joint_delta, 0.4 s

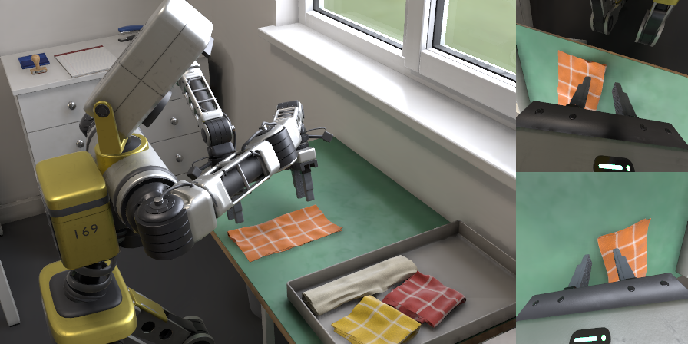R joints 96 -21 -113 41 -77 95 59, 483 62 43, 0 -35 -94, 0 -94 35, 40. L joints 113 40 -122 136 90 -46 92, 289 62 44, 0 -35 -94, 0 94 -35, 40. Torso joints 301. Base. Camera -151 -1078 875, 35 79 -50, 90 -43 -5

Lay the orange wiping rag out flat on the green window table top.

R518548513572507477548500 L514480510490536471466500
